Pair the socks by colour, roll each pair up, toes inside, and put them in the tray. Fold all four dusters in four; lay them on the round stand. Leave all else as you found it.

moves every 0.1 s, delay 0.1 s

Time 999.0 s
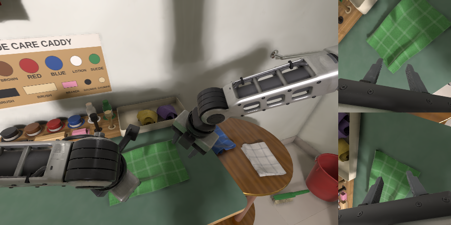C537 R509599337478593528576534446054e584516307 L469598312492590542579531447054e401550283 E490537

R494502517498486496500 L517502506495486496500
R494503517498486495500 L518503507495486497500
R493503518498486495500 L519503508495486497500
R493503518498486496500 L520503508495486497500
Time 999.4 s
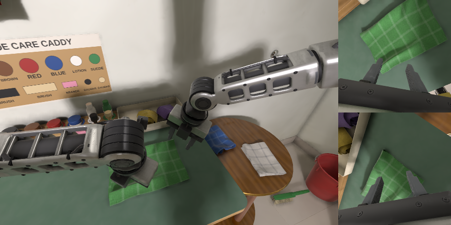C537 R506599344479596520588527462054e579517310 L476599315489594532590523463054e411553288 E490537

R494503517498486496500 L521504509495486496500
R493504516498486496500 L521505509495486496500
R493505515498486495500 L521505510495486496500
R494505513498486495500 L521505510494487497500
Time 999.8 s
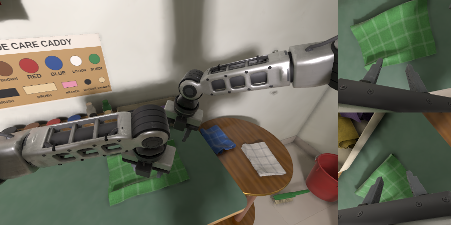C537 R503601352482598512596520480054e572521313 L485600318488597522597516482054e421556291 E490537

R495505511498486496500e481506505 L521506510495487497500
R496506509498486496500 L521507510495486496500
R496511507498486495500 L522511510495486496500
R496515506498486495500 L522515511495486496500
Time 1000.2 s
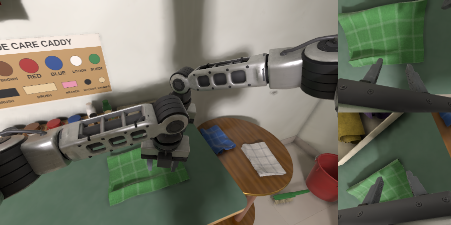C537 R501603357487599506599513500054e564525315 L494603323489599511599510502054e432558293 E490537

R496518504498486496500 L522519512495487497500
R497519503498487496500 L520520511496488497500e525503500
R497516502499490497500 L517517509497490497500
R498512501499493498500 L512512507498493498500
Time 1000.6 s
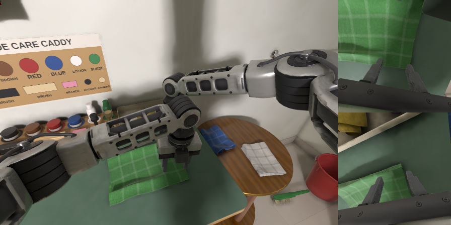C537 R499611359493600500598507520054e556531316 L504611327493600501598507521054e444560293 E490537

R499506500499496499500 L507506503499497499500
L502502501
hold
R500500500
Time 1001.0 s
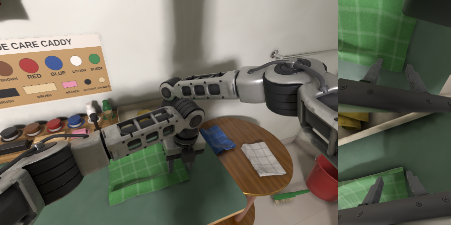C537 R499614359495600498596505527054e553534316 L507614329495600498596506527054e448561293 E490537

hold
R500501500 L500501500
R500503499501500499500 L500502499
R500505498 L500504499500499500500
R500505498 L500505499500499499500
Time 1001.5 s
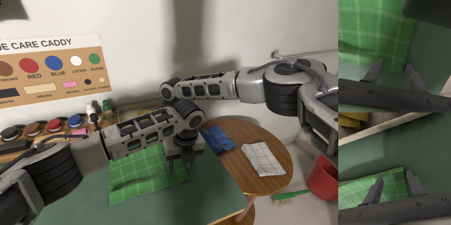C537 R499615359496600499596505527054e553534316 L507615329495600499596505527054e448561292 E490537

R500506498500499500500 L501506499500499499500
R500507498 L501506499
R500507498500499499500 L501507499
R500507499 L500507499500499499500
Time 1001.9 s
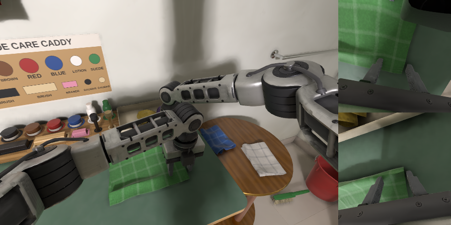C537 R499617358496600499596504528054e553535316 L507617329496600499596505528054e448562292 E490537

R500507500 L500506499
R501507500 L500506500
R501505500 L500505500
R500504500 L500503500
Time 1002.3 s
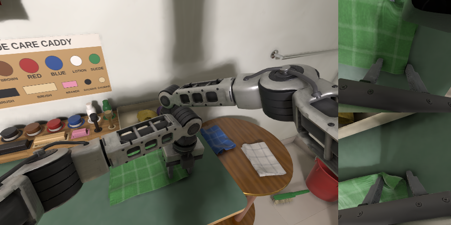C537 R499620358496600499596504529054e552537316 L507620328496600498596504529054e448564291 E490537

hold
hold
L500503500500500500500
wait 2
R499504500500500501497 L500503500500500500497
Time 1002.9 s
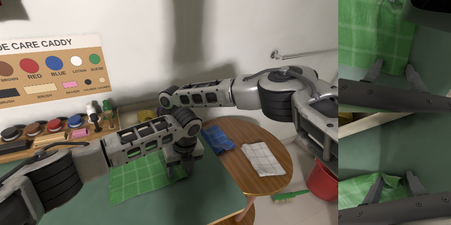C537 R499620358497600499596503529054e552537317 L507620328496600499596504529054e448564291 E490537

R498504500 L499504500
R497504500500500500497 L498504500500500500497
R497504499 L497504500
R497504499500500501497 L497504500500500500497
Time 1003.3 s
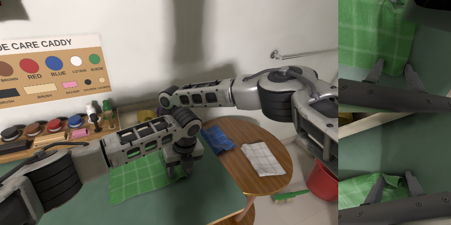C537 R498620358497600499596503528049e552538317 L507620328496600499596504529049e447564292 E490537

R496504499 L497504499
R497504499500500500497 L497504500500500500497
R496504499e496500500 L496504499
R496504499500500500497e495498500 L497504500499500499497
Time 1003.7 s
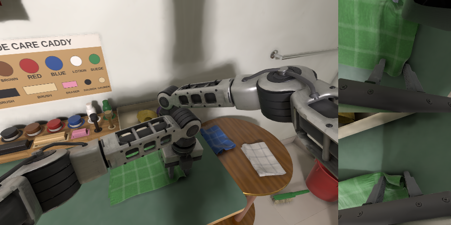C537 R498620358497600500596503528042e551537317 L506620328496600499596504529042e446564291 E490537

R496504499 L496504500
R496504499500500500497 L496504500500499500497
L496504499
R497504499500500500497 L497504499500500500497
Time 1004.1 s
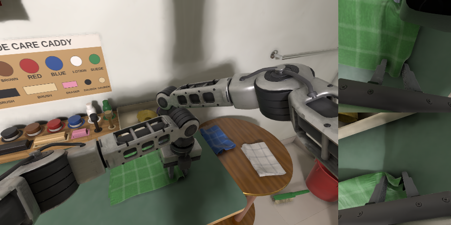C537 R497620358497600500596503528035e550537317 L505620328496600499596504529036e446564291 E490537

L496504499
R497504499500500500497 L496504500499500500497
R496504499 L496504499
R497504499499500500497 L496504500500500500497
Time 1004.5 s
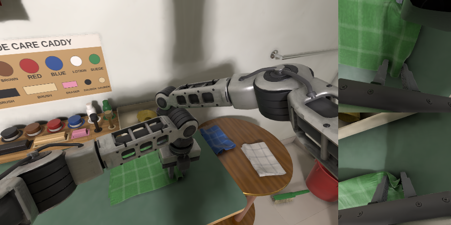C537 R496620357496600500596503529029e550537317 L505620328496600499596504529029e445565291 E490537

R496504499 L496504499
R497504499500500500497 L496504499500500500497
R496504499
R497504499500500500497 L496505500499500500497
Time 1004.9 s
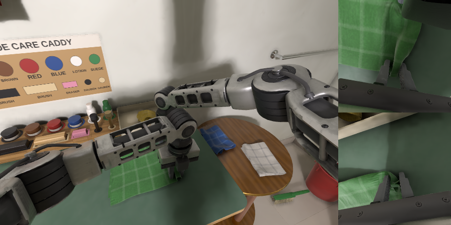C537 R495620357496600499596504529022e549537317 L504620327497600499596503529023e443565291 E490537

R496505499
R496505499500500500497 L496505500500499501497
L495505499
R496505499500500500497 L496505499500500500497
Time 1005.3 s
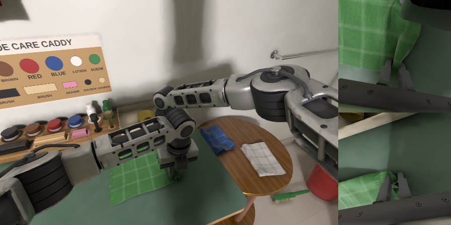C537 R494620357497600499596503529016e548537317 L503620327496600499596504529017e443565291 E490537

L495505499
R496505498500500500497 L495505499499500500497
R495505498 L495505499
R495505498500500501497 L496505499499500501497
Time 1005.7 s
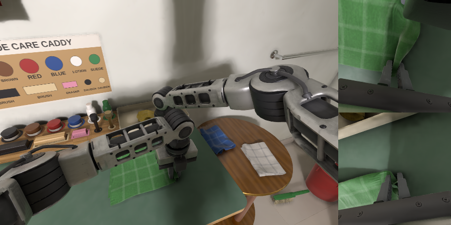C537 R494620357497600500596503529014e548537317 L502620327497600500596503529014e442565291 E490537

L496505500
L496505500499500501497
R497505499
hold
hold
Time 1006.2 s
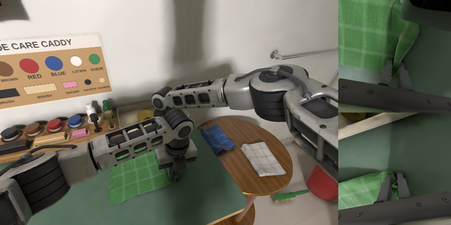C537 R493620357497600500596503528014e548537317 L502620327497600499596503529013e441565291 E490537

R496505499499500501493 L495505499500500501493
R495505498499500501493 L494505499500500501493
R495505498500500500494
R495505498500500500494 L495505499
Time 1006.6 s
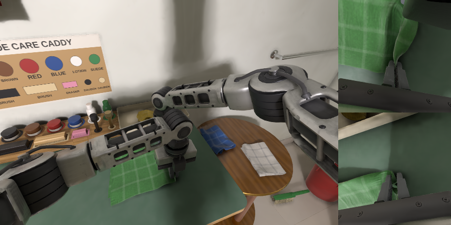C537 R493620357497600500596503528012e547537317 L502620327498600500596502528004e441566291 E490537

R496505498500499501494
L495505499
R496505499
hold
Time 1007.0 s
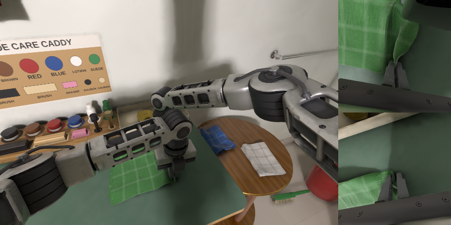C537 R493620357497600500596503529011e547537317 L502620327498600500596502528004e440566291 E490537

hold
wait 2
R496503498 L496503500
R496500498 L495501499
R496497499499500500500 L495497499
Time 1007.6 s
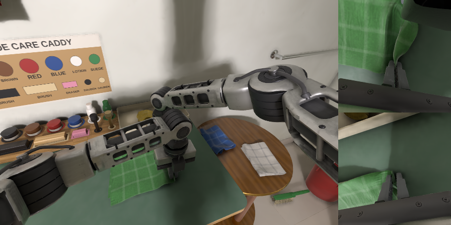C537 R493620356497600500596503529011e547537316 L501620327497600500596503528004e440566291 E490537

R496493499 L496493499
R497490499500500499500 L498490500
R498489499 L499490500500500499500
R498489499 L498490499
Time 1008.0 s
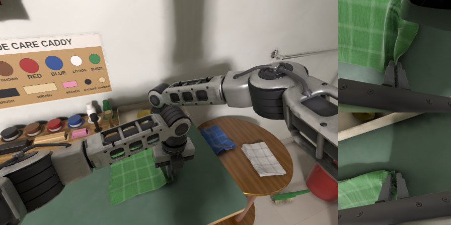C537 R491617356498600499596502529011e547536316 L500616326497600499596503528004e439565291 E490537

R498489500500501499500 L498489499
R499490500 L499489500
R499490499 L499491500499500499500
R499492500 L498493500
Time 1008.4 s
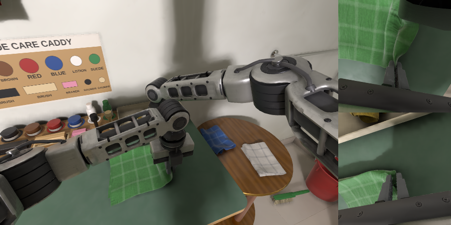C537 R491612355499600499596501528011e547533316 L499612326498600499596502529004e438563292 E490537

R499495500500500499500 L499495500
R499498500
hold
L500500499
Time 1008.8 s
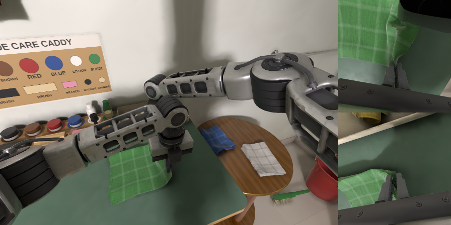C537 R490610355500600499596500528011e547532316 L499610326499600499596502529004e437562292 E490537

hold
hold
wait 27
R501502500 L500502501
R501505500e499499500 L501505501e500498501
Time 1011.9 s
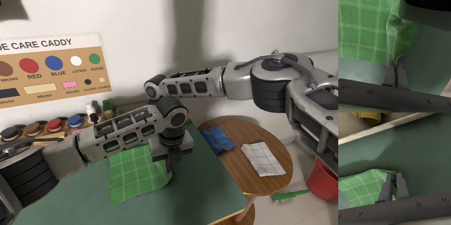C537 R490610355500600499596501528011e546532316 L499610326499600498596502529004e437563292 E490537

R502509500 L502508500
R502510501 L502510501
R503511501 L503511501
R503511501 L503511501
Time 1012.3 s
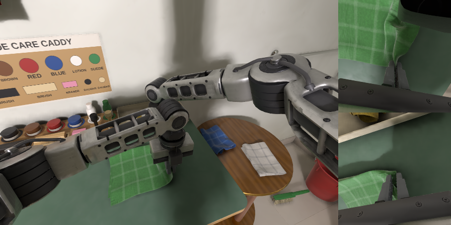C537 R491614356500600499596501528011e546534316 L500614326499600498596502529004e438563292 E490537

R503511501 L503511501
R503510501 L503510501
R502509501 L502508501501500500500
R502507501 L500508501
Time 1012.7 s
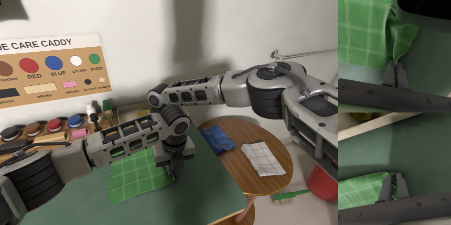C537 R492618356500600499596501528011e546536316 L501617327499600499596501528004e440564291 E490537

L499506501
hold
hold
hold
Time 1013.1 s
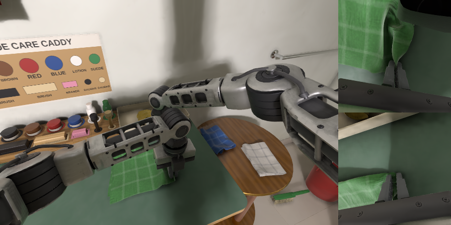C537 R493619356499600500596501528011e546537316 L502619327499600499596501529004e440565291 E490537

R500501500500500500510 L500500500500500500506
hold
hold
R500500500500500500490
hold
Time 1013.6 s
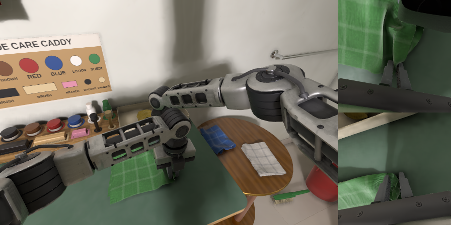C537 R493620356499600499596501528021e546537316 L502619327499600499596502529010e440565291 E490537

hold
hold
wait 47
R500500500500500500495 L499500500500500500495
R500500500500500500495 L499500500500500500495
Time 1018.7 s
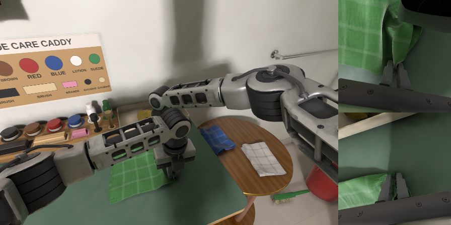C537 R493619356499600499596501528006e546537316 L501619327499600499596501529005e440565291 E490537

hold
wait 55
R499498500 L500498500
R499495500 L500495499
R498491500 L499491499
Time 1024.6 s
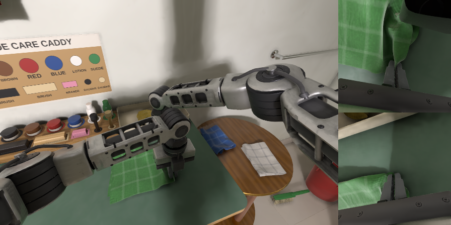C537 R493619356500600499596501528005e546536316 L501619327499600499596502529004e440565291 E490537

R498489500 L498489499
R498488499 L498488499500500499500
R499488499 L499488499
R499488500e499490500 L499488499e499498501
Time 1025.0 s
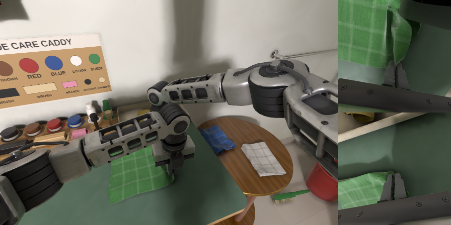C537 R492614356499600500596501528005e547534316 L501614326500600499596501529004e438563291 E490537

R498488500 L498488499e497494502
R498490499 L498491499
R498493499 L499493500
hold
